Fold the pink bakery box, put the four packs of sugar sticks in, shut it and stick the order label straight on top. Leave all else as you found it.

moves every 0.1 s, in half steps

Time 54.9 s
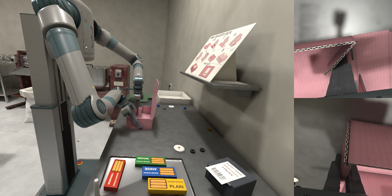C516 R496611454559581500500500600009e449551370 L486613511500600500500500600000e472509586

L511496596e464464569
L513492608e458458573
L519492615e456456571
L527492617e456456565
L527492617e458456559
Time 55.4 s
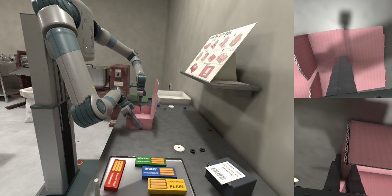C516 R495611454559581500500500600009e448551370 L491612536500600500500500600000e463500602

L525492617
L523494613
L513500598
L506502578
L501502548
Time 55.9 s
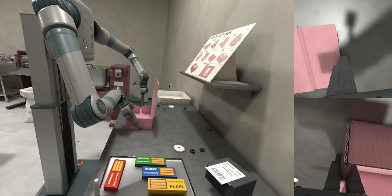C516 R495611455559581500500500600009e448551370 L495611560500600500500500600000e453493613

hold
hold
hold
hold
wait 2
L498496496
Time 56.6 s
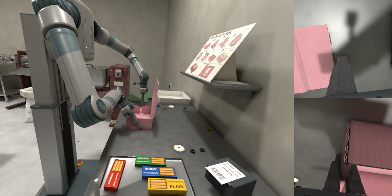C516 R495611454559581500500500600009e449551370 L495612563500600500500500600000e452492614

R498500496
hold
hold
hold
L494512494
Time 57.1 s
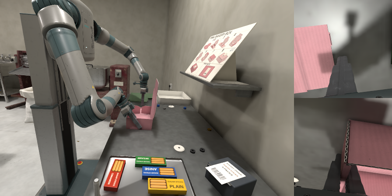C516 R495611454559581500500500600009e448551370 L495612562500600500500500600000e452492614

L492526490
L492524488498500500500
L496510488
L498502484e512500492
L499500478
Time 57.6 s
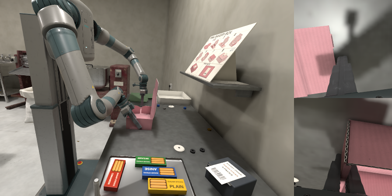C516 R495611454559581500500500600009e448551370 L494615561500600500500500600000e452494612

L499490478500500500500
L498478484
L498464492
L498456492
L498454490
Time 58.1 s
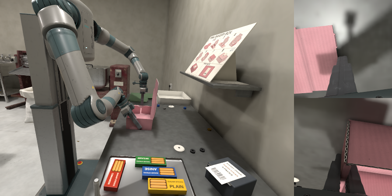C516 R496611454559581499500501600009e448551370 L494610558500600500500500600000e453492613

L498452486
L499452480
L499454474498500500500
L499456466490500500500
L497462458482500499500
